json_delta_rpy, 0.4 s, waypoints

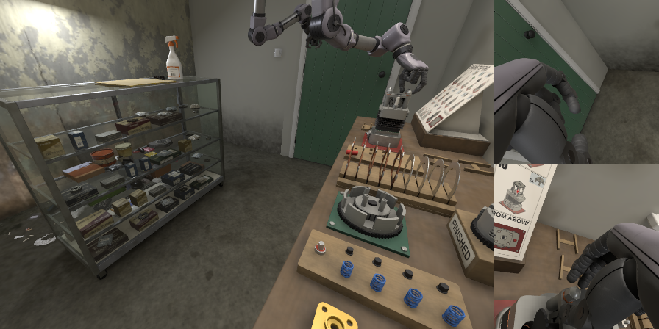R 445 -370 1031, -1 0 -100, 21 -98 0, 27, tips 15 25 124, 22 66 125, 5 68 125, -12 42 60, -27 38 56. L 430 316 1196, 0 0 -100, -100 0 0, 13, tips 15 -27 109, 23 -66 110, 5 -43 74, -11 -40 66, -27 -37 59. Base. Camera -475 -995 1143, 30 84 -46, 94 -33 1

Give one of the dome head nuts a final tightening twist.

{"right": {"position": {"x": -0.9, "y": -0.2, "z": 1.4}, "rotation": {"roll": -0.2, "pitch": -0.5, "yaw": 38.9}, "grip": 0.25, "thumb": {"thumb_x": 0.5, "thumb_y": 1.9, "thumb_z": 0.8}, "index": {"index_x": 0.4, "index_y": 0.2, "index_z": 0.1}, "middle": {"middle_x": 0.0, "middle_y": -1.1, "middle_z": 0.3}, "ring": {"ring_x": 0.1, "ring_y": -1.4, "ring_z": 5.5}, "little": {"little_x": 0.0, "little_y": 0.0, "little_z": 3.0}}, "left": {"position": {"x": 0.3, "y": -0.4, "z": 0.0}, "rotation": {"roll": 0.0, "pitch": -0.1, "yaw": 0.0}, "thumb": {"thumb_x": 0.2, "thumb_y": -0.4, "thumb_z": -0.6}, "index": {"index_x": 0.2, "index_y": 0.0, "index_z": 0.0}, "middle": {"middle_x": 0.0, "middle_y": -0.2, "middle_z": -0.3}, "ring": {"ring_x": -0.2, "ring_y": -0.1, "ring_z": -0.3}, "little": {"little_x": -0.1, "little_y": -0.3, "little_z": -0.3}}}
